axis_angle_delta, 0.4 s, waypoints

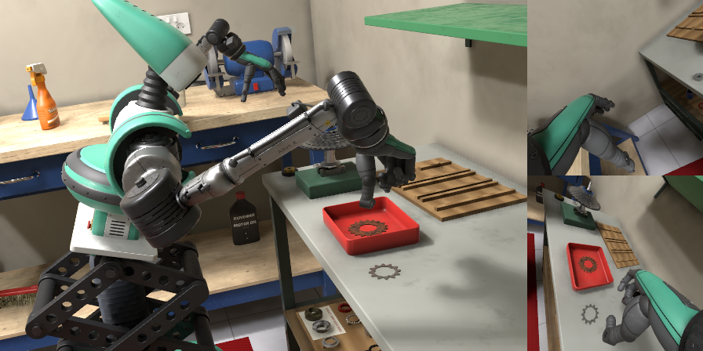R 450 -537 949, 1 1 -100, 73 68 1, 31, tips 16 15 108, 16 79 108, 6 44 74, -9 40 66, -22 39 59. L 453 297 985, 0 -1 -100, -100 0 0, 96, tips 15 12 123, 21 -106 124, 4 -106 125, -13 -107 122, -28 -104 102. Base. Camera 109 -1364 1315, 18 93 -32, 97 -22 -12

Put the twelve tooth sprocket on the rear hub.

right position: 0.1 -0.3 -13.3; rotation: -0.95 0.31 0.02 0.8; gripper: 3.1; thumb: 0.0 0.0 0.0; index: 0.0 -0.1 0.0; middle: 0.0 0.0 0.0; ring: 0.0 0.0 0.0; little: 0.0 0.0 -0.1
left position: 0.0 0.0 0.0
base: 0.0 0.0 0.0
